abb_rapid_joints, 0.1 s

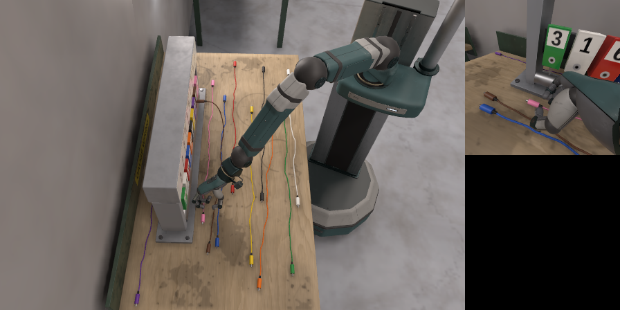R joints 33 69 74 -11 45, 694 -373 41, 49 19 -85, 38 -93 1, 13, tips 18 27 106, 17 67 108, 6 44 74. Torso joints 703. Base. Camera 1209 -47 1340, -49 -22 -84, -41 91 0
MoveAbsJ [33.1,69.3,74.2,-10.9,45.5], vmax, fine, tool0;
g_MoveTo 12.9;
Set_thumb [17.7,27.4,106.4];
Set_index [17.5,67.0,107.6];
Set_middle [6.4,43.6,73.9];
Set_torso [703.1];
Set_base [0.0,0.0,0.0];

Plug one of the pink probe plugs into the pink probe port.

MoveAbsJ [32.7,75.0,66.3,-8.5,45.0], vmax, fine, tool0;
g_MoveTo 12.5;
Set_index [17.2,67.4,107.6];
Set_middle [6.4,43.6,73.3];
Set_base [-0.3,0.0,0.0];
